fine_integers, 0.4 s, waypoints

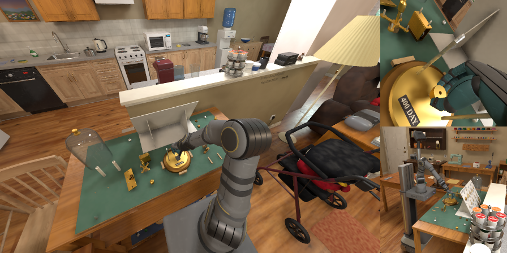R 454 40 76, -2 -1 -100, 91 40 -3, 22, tips 12 21 105, 18 56 105, 3 56 105. Base. Camera 17 128 709, 68 -27 -68, -37 -93 0
45426,3983,7640,-17054,-26196,322,2168,1227,2138,10462,1781,5556,10542,310,5577,10478,0,0,0

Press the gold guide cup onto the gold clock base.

45314,4243,7240,-17072,-26234,-119,669,1297,3030,10267,1764,4949,10427,346,5464,10453,9,-46,0
